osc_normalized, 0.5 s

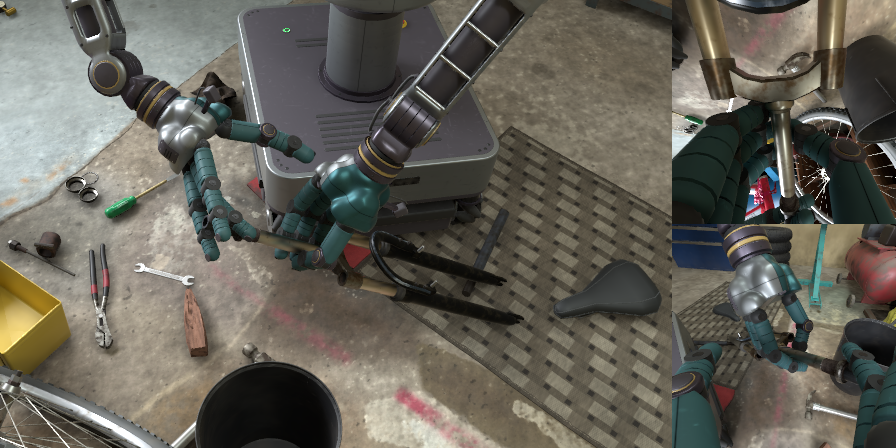R 474 -286 420, 58 73 -37, 79 -61 3, 194, tips 0 -115 232, 37 165 206, 0 107 237, -37 162 208. L 543 -241 305, 8 -52 -85, 99 -1 10, 0, tips 0 12 231, 37 -7 235, 0 -11 235, -37 -2 232. Camera 1372 -420 1402, -62 18 -76, 20 98 7

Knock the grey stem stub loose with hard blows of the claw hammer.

[0.006, 0.067, -0.018, 0.054, -0.006, -0.007, -1.00, 0.000, 0.000, 0.000, 0.000, 0.000, 0.000, 0.000, 0.000, 0.000, 0.000, 0.011, -0.015, 0.000, 0.000, 0.000, 0.000, 0.000, 0.000, 1.00, 0.000, 0.000, 0.000, 0.000, 0.000, 0.000, 0.000, 0.000, 0.000, 0.000, 0.000, 0.000]
